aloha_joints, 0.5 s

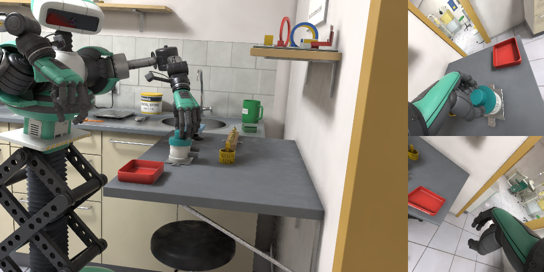R joints 56 129 -39 129 112 -50 13, 366 -413 189, 0 0 -100, 100 0 0, 28, tips 15 26 124, 24 68 125, 6 68 125, -10 40 66, -21 39 60. L joints 113 36 -102 106 89 -49 20, 497 -11 98, 1 1 -100, -61 79 0, 43, tips 15 -18 124, 21 -76 125, 4 -76 126, -12 -76 122, -27 -79 110. Torso joints 240. Base. Camera 893 -1155 348, -26 94 -21, 96 28 6
[1.977, 0.630, -1.785, 1.842, 1.559, -0.852, 0.345, 0.45, 0.015, -0.018, 0.124, 0.021, -0.076, 0.125, 0.004, -0.076, 0.126, -0.012, -0.076, 0.122, -0.027, -0.079, 0.110, 0.982, 2.258, -0.683, 2.246, 1.951, -0.881, 0.224, 0.29, 0.015, 0.026, 0.124, 0.024, 0.068, 0.125, 0.006, 0.068, 0.125, -0.010, 0.040, 0.066, -0.021, 0.039, 0.060, 0.240, 0.000, 0.000, 0.000]

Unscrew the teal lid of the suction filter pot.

[1.754, 0.461, -1.556, 1.371, 2.159, -1.268, -1.047, 0.45, 0.015, -0.017, 0.124, 0.021, -0.075, 0.125, 0.004, -0.075, 0.125, -0.012, -0.076, 0.122, -0.027, -0.079, 0.110, 0.980, 2.257, -0.686, 2.246, 1.948, -0.878, 0.223, 0.29, 0.015, 0.026, 0.125, 0.024, 0.068, 0.125, 0.006, 0.069, 0.125, -0.010, 0.040, 0.066, -0.022, 0.039, 0.059, 0.241, 0.000, 0.000, 0.000]
